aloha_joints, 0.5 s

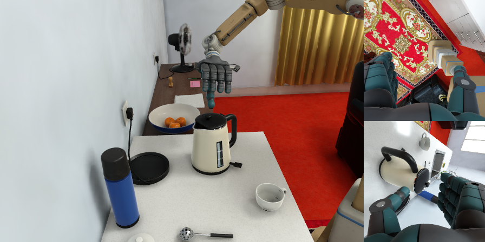R joints -41 90 78 -2 59 53, 352 -600 259, 64 58 -50, 25 46 85, 81, tips 0 -55 181, 43 52 184, 14 52 184, -14 52 184, -43 52 184. L joints 24 123 133 130 -86 132, 281 336 503, 0 0 -100, 0 -100 0, 156, tips 0 97 180, 43 -93 183, 14 -93 183, -14 -93 183, -43 -93 183. Torso joints 734. Camera 1095 23 701, -58 -64 -50, -72 69 -6
[0.420, 2.142, 2.313, 2.274, -1.507, 2.296, 1.00, 0.000, 0.097, 0.180, 0.043, -0.093, 0.183, 0.014, -0.093, 0.183, -0.014, -0.093, 0.183, -0.043, -0.093, 0.183, -0.716, 1.575, 1.358, -0.026, 1.023, 0.924, 0.52, 0.000, -0.055, 0.181, 0.043, 0.052, 0.184, 0.014, 0.052, 0.184, -0.014, 0.052, 0.184, -0.043, 0.052, 0.184, 0.734]

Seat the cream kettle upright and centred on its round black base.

[0.413, 2.146, 2.310, 2.273, -1.503, 2.290, 1.00, 0.000, 0.097, 0.180, 0.043, -0.093, 0.183, 0.014, -0.093, 0.183, -0.014, -0.093, 0.183, -0.043, -0.093, 0.183, -0.481, 1.173, 0.999, -0.317, 1.423, 1.727, 0.38, 0.000, -0.044, 0.181, 0.043, 0.040, 0.184, 0.014, 0.040, 0.184, -0.014, 0.040, 0.184, -0.043, 0.040, 0.184, 0.734]
